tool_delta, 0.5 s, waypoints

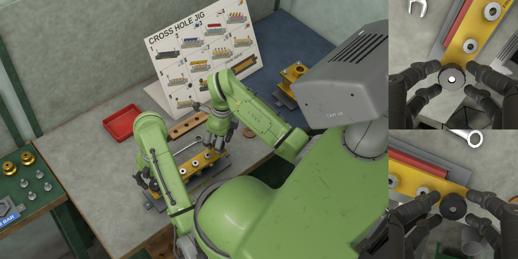R 85 1114 806, 0 100 0, 47 0 88, 32, tips 18 -23 147, 18 24 146, -18 24 146, -18 -24 147. L -99 1113 659, 0 100 0, 91 0 -41, 31, tips 18 24 147, 18 -24 146, -18 -23 147, -18 23 146. Base. Camera 1210, 1 79 61, 100 -1 0

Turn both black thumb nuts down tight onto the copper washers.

R500500501500500532469t500518494i500478493m500478493r500523492 L500500501500500533471t500482494i500524491m500524491r500477492 B500500500
